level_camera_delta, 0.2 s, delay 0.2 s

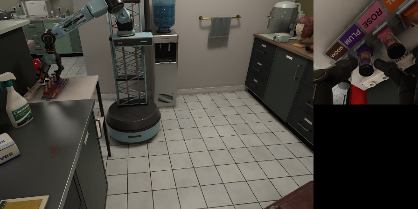R -743 549 1392, -19 98 9, -63 -6 -78, 30, tips 0 -27 175, 30 98 175, 0 26 177, -30 98 175. Base. Camera 1486, -1 50 87, 100 2 0

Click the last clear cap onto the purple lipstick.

R502464502500500500513t500492501i500526483m500507501r500524483 B500500500
